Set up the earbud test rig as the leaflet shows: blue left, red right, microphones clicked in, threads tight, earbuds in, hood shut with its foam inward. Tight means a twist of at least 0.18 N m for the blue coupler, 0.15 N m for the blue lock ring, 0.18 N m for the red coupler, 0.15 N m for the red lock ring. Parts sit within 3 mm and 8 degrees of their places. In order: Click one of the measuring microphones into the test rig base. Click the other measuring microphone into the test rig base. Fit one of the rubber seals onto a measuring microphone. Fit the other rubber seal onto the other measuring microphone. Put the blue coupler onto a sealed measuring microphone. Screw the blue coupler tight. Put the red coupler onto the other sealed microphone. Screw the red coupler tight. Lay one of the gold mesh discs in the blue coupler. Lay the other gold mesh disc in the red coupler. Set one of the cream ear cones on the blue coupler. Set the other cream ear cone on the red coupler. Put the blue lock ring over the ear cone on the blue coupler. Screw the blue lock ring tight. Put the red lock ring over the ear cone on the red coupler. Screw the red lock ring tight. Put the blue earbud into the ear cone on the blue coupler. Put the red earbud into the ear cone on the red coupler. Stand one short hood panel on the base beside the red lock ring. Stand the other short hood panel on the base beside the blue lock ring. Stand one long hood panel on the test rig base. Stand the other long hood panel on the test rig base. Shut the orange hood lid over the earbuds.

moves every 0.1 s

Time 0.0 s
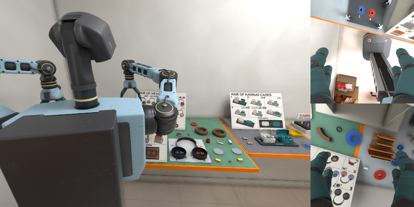C520 R458574475500600500402500481112t519434631i519566631m481566631r481434631e516534426 L380571406500600500598500519111t519566631i519434631m481434631r481566631e339509341

R501499499 L501499499
R501498499 L501497499
R501493499e499494500 L501493499e500493501
R501485499e499486500 L501485499e500485502
R501477499e499478500 L501477499e500477502
R501469499e498472500 L501470499e501472501
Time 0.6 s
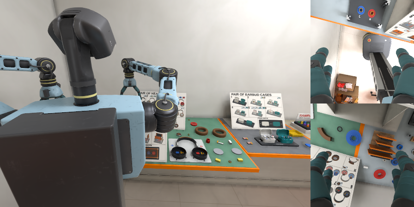C520 R458571475500600500402500481112t519434631i519566631m481566631r481434631e516531426 L380568406500600500598500519111t519566631i519434631m481434631r481566631e339506341

R501466499e498470499 L501466499e501470501
R501465499e498469499 L501465499e501470501
R501468499e498471500 L501468499e501470501
R501470499e498472500 L501470499e501471501
R501472499e499473500 L501473499e500472502
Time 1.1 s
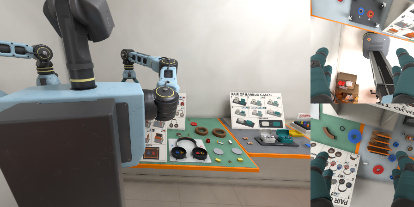C520 R458558475500600500402500481112t519434631i519566631m481566631r481434631e515519426 L380555406500600500598500519111t519566631i519434631m481434631r481566631e339494341

R501473499e499473500 L501473499e500472502
R501473498e499473500 L501473499e500472502
R501472498e499473500 L501472499e500472501
R501472499e499473500 L501472499e500472501
R501472499e499473500 L501472499e500472502
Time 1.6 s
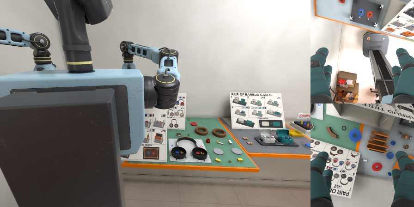C520 R458547475500600500402500481112t519434631i519566631m481566631r481434631e515508426 L380544406500600500598500519111t519566631i519434631m481434631r481566631e339483341

R501472499e499473500 L501472499e500472502
R501475499e499474501 L501475499e500472502
R501481499e500478501 L501481499e499475502
hold
L501495499
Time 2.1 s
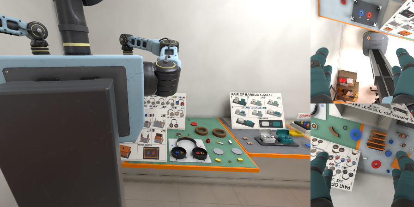C520 R458538475500600500402500481112t519434631i519566631m481566631r481434631e516498426 L380535406500600500598500519111t519566631i519434631m481434631r481566631e339473341

hold
hold
B501500501
B508499506
B519498516
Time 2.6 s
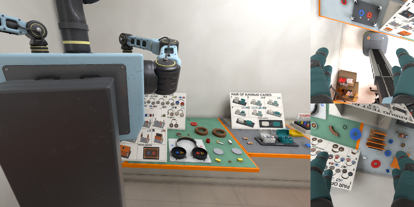C520 R457538476500600500402500480112t519434631i519566631m481566631r481434631e515498428 L379535406500600500598500520111t519566631i519434631m481434631r481566631e339473342

B531497527
B540496534
B546495538
B546495538
B541496534
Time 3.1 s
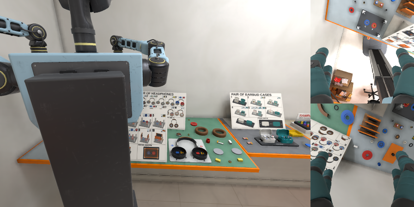C520 R436539499500600499405500468112t519434631i519566631m481566631r481434631e501498454 L367535420500600499595500532111t519566631i519434631m481434631r481566631e336473349

B531497527
B519498517
hold
hold
hold
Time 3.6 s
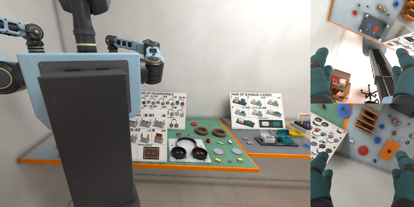C520 R429538503500600500407500464112t519434631i519566631m481566631r481434631e495498465 L364535421500600500593500536111t519566631i519434631m481434631r481566631e335473350

hold
hold
hold
hold
R502498497
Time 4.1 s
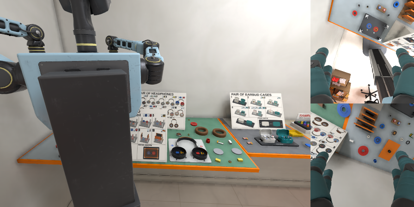C520 R429539504500600500407500464112t519434631i519566631m481566631r481434631e494498465 L363535422500600500593500536111t519566631i519434631m481434631r481566631e335473351

hold
hold
hold
hold
L500502500t500490500i500510500m500510500r500490500
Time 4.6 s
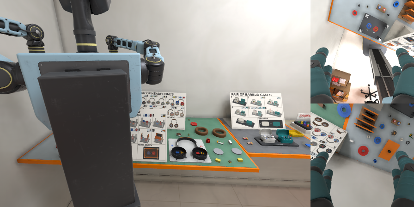C520 R429538503500600500407500464112t519434631i519566631m481566631r481434631e494498465 L363535422500600500593500536111t519566631i519434631m481434631r481566631e335473351

L500503500t500488500i500512500m500512500r500488500
Lt500489500i500512500m500511500r500488500
Lt500489500i500511500m500511500r500489500
Lt500489500i500511500m500511500r500489500
Lt500489500i500511500m500511500r500489500
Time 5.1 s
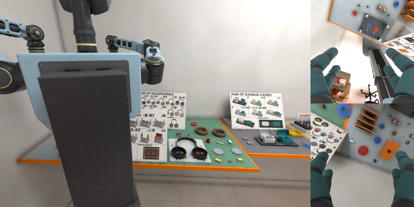C520 R429538503500600500407500464112t519434631i519566631m481566631r481434631e494498465 L363536422500600500593500536078t519546631i519452631m481452631r481548631e335473351

Lt500489500i500511500m500511500r500489500
Lt500489500i500511500m500511500r500489500
Lt500489500i500511500m500511500r500489500
Lt500488500i500511500m500511500r500489500
L502499498t500488500i500512500m500512500r500488500
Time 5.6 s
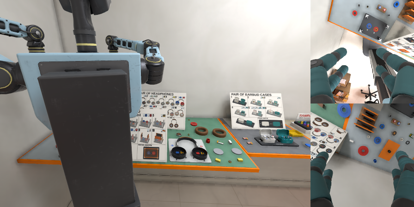C520 R429538503500600500407500464112t519434631i519566631m481566631r481434631e494498465 L363536422500600500593500536046t519530632i519467632m481467632r481533632e335473351

Lt500489500i500512500m500512500r500488500
L502499498t500494500i500511500m500511500r500489500
Lt500496499i500506499m500506499r500494499
Lt500496499i500504499m500504499r500496499
Lt500499500
Li500501500r500499500
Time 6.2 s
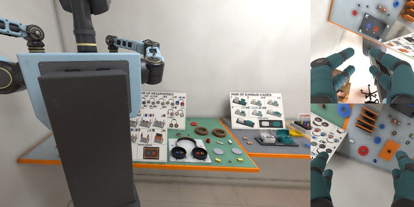C520 R429538503500600500407500464112t519434631i519566631m481566631r481434631e494498465 L364536422500600500593500536024t519520631i519479631m481479631r481521631e335473351

L500499499500499500500m500501500
L497499499501496500500
L491499498502488500500
L482499497503479500500
L472499496504468500500
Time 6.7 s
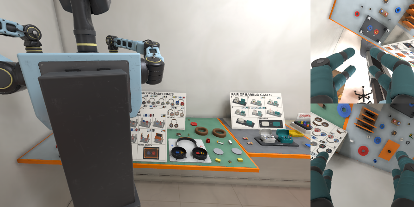C520 R429538503500600500407500464112t519434631i519566631m481566631r481434631e494498465 L360536422500600502587499549024t519520631i519480631m481480631r481520631e334474349

L464500494504458499500
L457502492505449497500e492519475
L454505489505441495500e490525472
L452510487505434493500e488531471
L452517485504428491500e488536473
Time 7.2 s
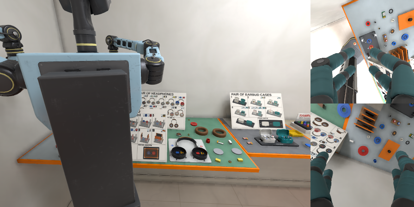C520 R429538503500600500407500464112t519434631i519566631m481566631r481434631e494498465 L343537419503599510532490594024t519520631i519480631m481480631r481520631e331482338

L456524486502424489500e487540476
L462532487499423487500e486546482
L471539491497423485500e486548489
L480544496494424484500e485550497
L490548502492426485500e485549504
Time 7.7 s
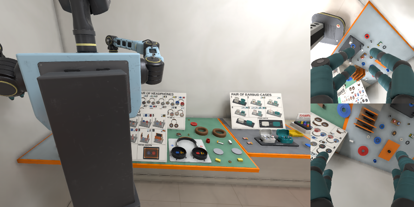C520 R429538503500600500407500464112t519434631i519566631m481566631r481434631e494498465 L329551415510598515433496574024t519520631i519480631m481480631r481520631e326499330

L499549508490430486500e484549513
L507548513488434488500e484546522
L512545517487439491500
L516541520487444494500
Re498500500 L518536520487449498500e490527535
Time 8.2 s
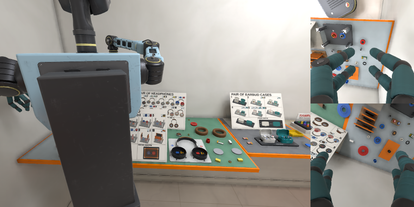C520 R429538503500600500407500464112t519434631i519566631m481566631r481434631e494498465 L331569421514599509401514497024t519520631i519480631m481480631r481520631e320516338

L517531519488454501500e491519535
L515524518490459505500e493510536
L513520515492464507500e495505532
L510516512494470507500e497503528
L507512510495475507500e497500522
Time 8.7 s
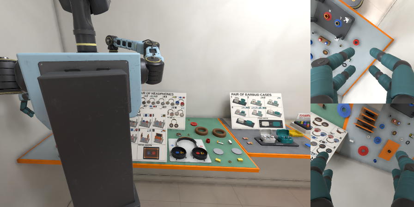C520 R429538503500600500407500464112t519434631i519566631m481566631r481434631e494498465 L336579428505600502416505447024t519520631i519480631m481480631r481520631e318522350

L505508507497481506500e499500520
L503504505498487505500e499499514
L502502502
hold
hold
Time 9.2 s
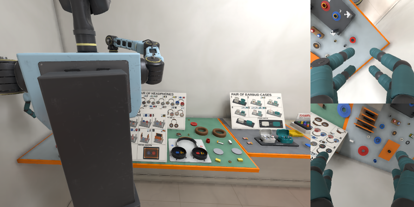C520 R429538503500600500407500464112t519434631i519566631m481566631r481434631e494498465 L337581429500600500424500435024t519520631i519480631m481480631r481520631e318521355

hold
R510501495 L502508504
R520503491 L503518511
R536506485 L505535521
R550508480 L507547530
R562510475 L508558537501500500500
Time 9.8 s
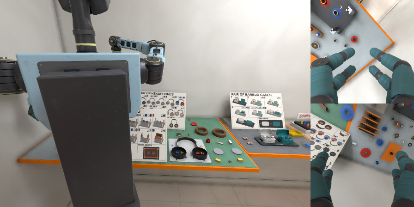C520 R437540500500600501407500464112t519434631i519566631m481566631r481434631e505499465 L337589435500600499424500435024t519520631i519480631m481480631r481520631e318524362

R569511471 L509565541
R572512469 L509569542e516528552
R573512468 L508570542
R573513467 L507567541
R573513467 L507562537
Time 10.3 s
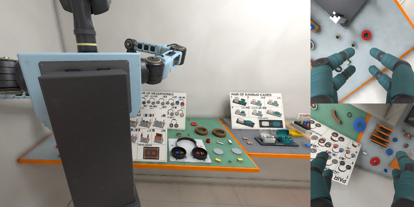C520 R464545488499600501407500464112t519434631i519566631m481566631r481434631e533504456 L340616451501600499424500435024t519520631i519480631m481480631r481520631e324535381

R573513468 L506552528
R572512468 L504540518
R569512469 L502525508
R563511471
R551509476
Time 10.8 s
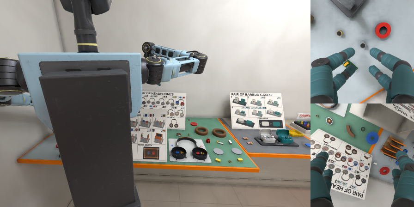C520 R492550477499600501407499464112t519434631i519566631m481566631r481434631e555514436 L342631459500600499424500435024t519520631i519480631m481480631r481520631e332543391

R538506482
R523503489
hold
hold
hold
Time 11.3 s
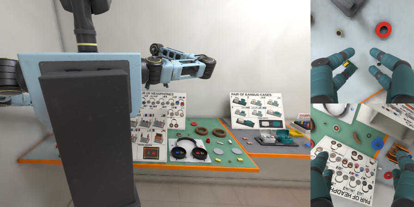C520 R502551472500600500407500464112t519434631i519566631m481566631r481434631e560517427 L342632459500600500424500435024t519520631i519480631m481480631r481520631e332543391

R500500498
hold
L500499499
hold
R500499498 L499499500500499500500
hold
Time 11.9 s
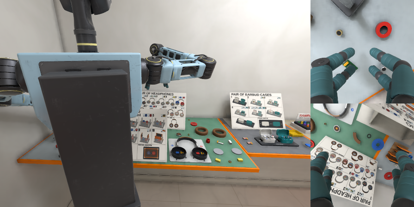C520 R502551472500600500407500464112t519434631i519566631m481566631r481434631e560517427 L342631459500600500424500435024t519520631i519480631m481480631r481520631e332543391

hold
hold
L503493500500501500500
L508487501500504500500
L519487504500515500500
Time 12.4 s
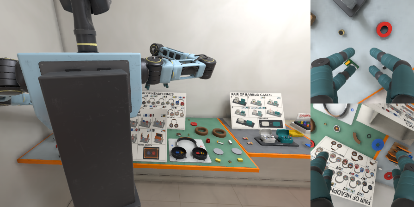C520 R502551472500600500407500464112t519434631i519566631m481566631r481434631e560517426 L343629460500600500423500436024t519520631i519480631m481480631r481520631e331543391

L530491506500529500500
L540497508500538500500
L542501509500540500500
L533507507500531500500
L522511504500520500500
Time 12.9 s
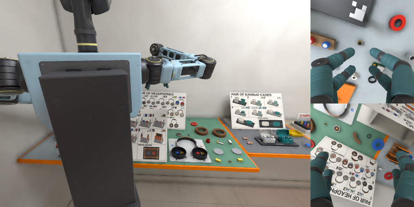C520 R502551472500600500407500464112t519434631i519566631m481566631r481434631e560517426 L357629463500600500403500476024t519520631i519480631m481480631r481520631e335543396

R499499498 L511510501
hold
hold
hold
hold
L495493499
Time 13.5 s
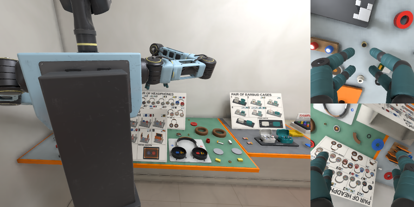C520 R502551472500600500407500464112t519434631i519566631m481566631r481434631e560517426 L358631464500600500402500481024t519520631i519480631m481480631r481520631e337544397

L488487499501499500500
L472486499501495500500
L455491498500490500500
L438497498500486500500
L429500498500485500500
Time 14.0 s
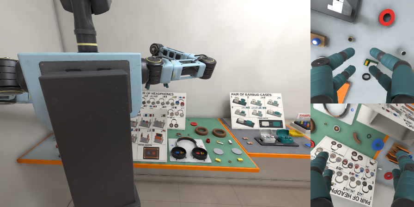C520 R502551472500600500407500464112t519434631i519566631m481566631r481434631e560517426 L347628464500600500404500473024t519520631i519480631m481480631r481520631e333542394

L429501498500485500500
L435502498500487500500
L451507498500490500500
L468511498501493501500
L484510498
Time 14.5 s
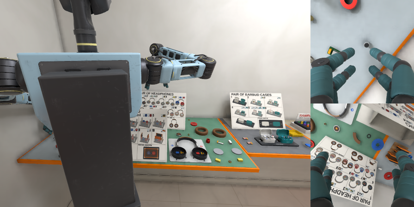C520 R502551472500600500407500464112t519434631i519566631m481566631r481434631e560517426 L324630463501600500410501457024t519520631i519480631m481480631r481520631e334543394

hold
L498502499
L500501499500500500500
hold
hold
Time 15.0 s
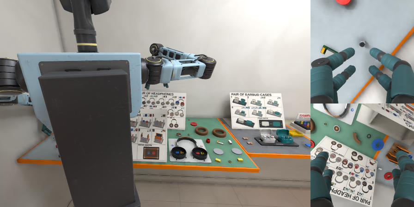C520 R502551472500600500407500464112t519434631i519566631m481566631r481434631e560517426 L322631463500600500410500456024t519520631i519480631m481480631r481520631e335544395

hold
L501507498
L502515497
L502522497
L501523497
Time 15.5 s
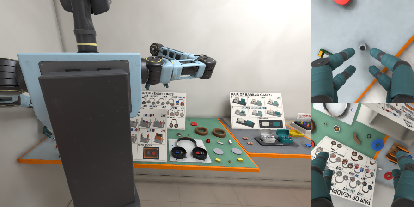C520 R502551472500600500407500464112t519434631i519566631m481566631r481434631e560517426 L322636463501600500410500456024t519520631i519480631m481480631r481520631e336546396

L500516498500500501500
L500509498
hold
hold
hold
Lt500494500i500505500m500504500r500495500
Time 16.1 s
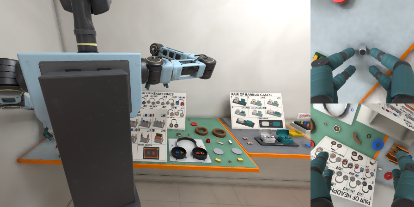C520 R502551472500600500407500464112t519434631i519566631m481566631r481434631e560517426 L322640463500600500410500456024t519520631i519480631m481480631r481520631e339548397

hold
Lt500494500i500505500m500504500r500495500
Lt500494500i500505500m500504500r500495500
Lt500494500i500505500m500504500r500495500
Lt500494500i500505500m500504500r500495500
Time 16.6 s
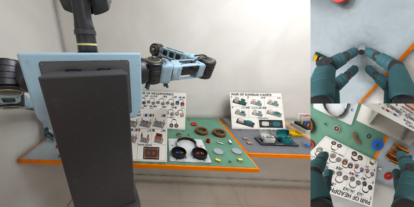C520 R502551472500600500407500464112t519434631i519566631m481566631r481434631e560517426 L322640463500600500410500456009t519512632i519486631m481486631r481513631e339548397

Lt500500499i500500499m500504500r500495500
Li500500499m500504500r500495500
Lm500504500r500495500
Lm500504500r500495500
Lm500504500
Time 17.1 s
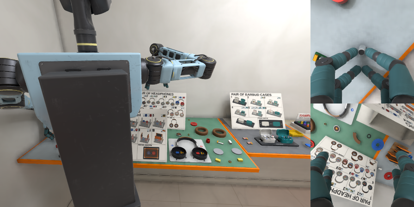C520 R502551472500600500407500464112t519434631i519566631m481566631r481434631e560517426 L322640463500600500410500456011t519512631i519485631m481491631r481506631e339548397

Lm500504500
Lm500501500
Lt500494498i500510497m500509496r500490495
Lt500488495i500518492m500517491r500481490
Lt500485493i500523489m500523487r500477486
Lm500522487
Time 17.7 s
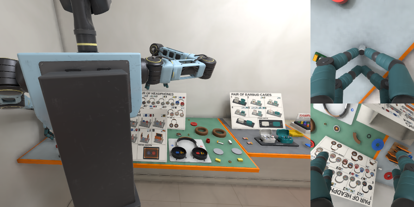C520 R502551472500600500407500464112t519434631i519566631m481566631r481434631e560517426 L322640463500600500410500456007t519510630i519487630m481493631r481504631e339548397

Lt500486493i500522489m500522487r500478486
hold
hold
L500497499
L500495499
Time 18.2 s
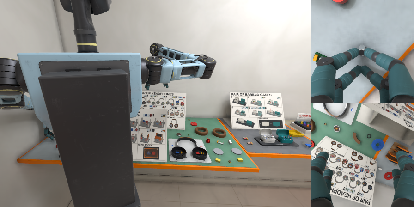C520 R502551472500600500407500464112t519434631i519566631m481566631r481434631e560517426 L322639463500600500410500456006t519510630i519487630m481493630r481504630e339548397

L500488499
L501481498
L503465497
L508453494500502500500e475473483
L521450489500510499500
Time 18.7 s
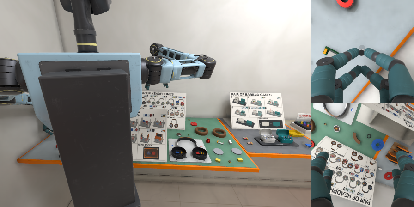C520 R502551472500600500407500464112t519434631i519566631m481566631r481434631e560517426 L323628463499600501410499457006t519510630i519487630m481493630r481504630e333543393

L535456481500520498500
L551469473499530498500
L561480468499536498500
L568488465499539498500
L570491465499540497500
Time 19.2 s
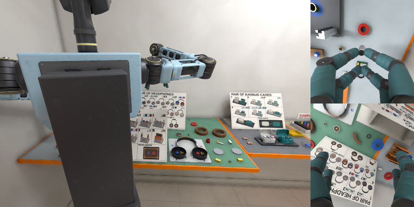C520 R502551472500600500407500464112t519434631i519566631m481566631r481434631e560517426 L344618452500600501400500497006t519510630i519487630m481493630r481504630e325535383

L571493464499540497500
L570494465499540497500
L564501467498539497500
L556509472498536497500
L543524478498526498500
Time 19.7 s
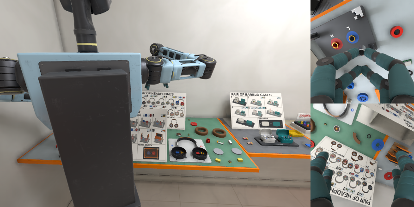C520 R502551472500600500407500464112t519434631i519566631m481566631r481434631e560517427 L369618440503600498412503547006t519510630i519487630m481493630r481504630e325536382

L530536485e511516513
L517539490
L508534494
L503522497
hold
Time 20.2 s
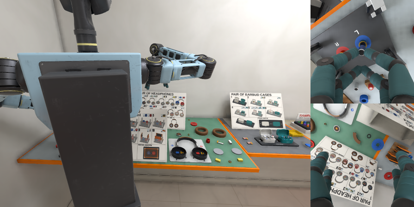C520 R502551472500600500407500464112t519434631i519566631m481566631r481434631e560517427 L375631437503600497416505554006t519510630i519487630m481493630r481504630e329542386

hold
hold
hold
L498502499500500499500
L498504499500500498500
L498506499
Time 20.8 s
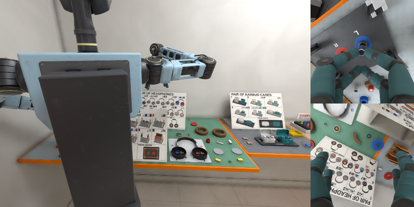C520 R502551472500600500407500464112t519434631i519566631m481566631r481434631e560517427 L375632437505600497416506554006t519510630i519487630m481493630r481504630e329543386

L499506499
L500508499
L500511499
L500514499
L500514499
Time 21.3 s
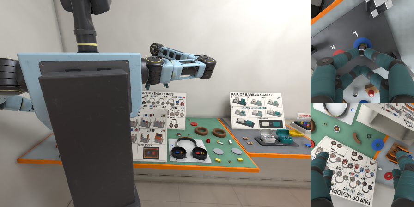C520 R502551472500600500407500464112t519434631i519566631m481566631r481434631e560517427 L375636437505600497416506554006t519510630i519487630m481493630r481504630e330544386

L499510499
hold
hold
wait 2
L500500499
L500498499
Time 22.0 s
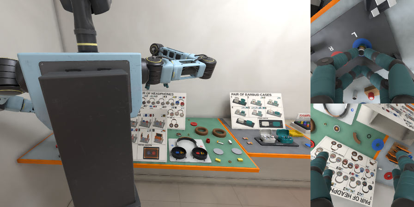C520 R502551472500600500407500464112t519434631i519566631m481566631r481434631e560517427 L375637437505600497416506554006t519510629i519487630m481493630r481504630e330545387

hold
L500498499t500487495i500523488
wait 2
Lt500493497i500512495m500512494r500488494
Lt500500499i500499500m500500501r500501500
Lt500502500i500498500m500498500r500502500
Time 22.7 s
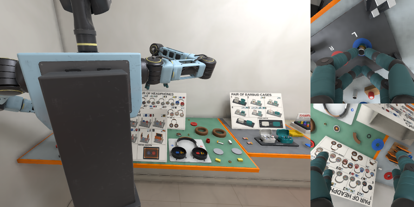C520 R502551472500600500407500464112t519434631i519566631m481566631r481434631e560517427 L375637437505600497416506554009t519511630i519486631m481492631r481505631e330545386

Lt500504500i500496500m500496500r500504500
Lt500509500i500492500m500489499r500513500
Lt500509500i500492500r500513500
Lt500505500i500497500m500491500
Lt500501501
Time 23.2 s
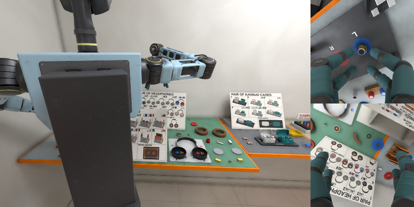C520 R502551472500600500407500464112t519434631i519566631m481566631r481434631e560517427 L375637437505600497416506554025t519520630i519478631m481481631r481518631e330545386

hold
hold
L500494499r500501500
L500484499
L504470504
L511458512501502500500
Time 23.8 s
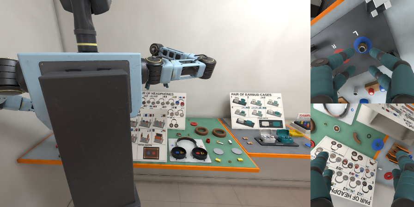C520 R502551472500600500407500464112t519434631i519566631m481566631r481434631e560517427 L375633437505600497416506554024t519520631i519479631m481480631r481520631e329544386

L522456525501505501500
L536464539501509502500e521491541
L546476550502512503500
L551486556502514504500
L548500552503512503500
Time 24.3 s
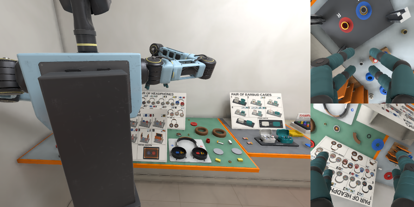C520 R502551472500600500407500464112t519434631i519566631m481566631r481434631e560517427 L388620452502600498423503563024t519520631i519479631m481480631r481520631e337541400

L540517542503509502500
L527529528
R499499497 L515534515
L506528506
L501518501
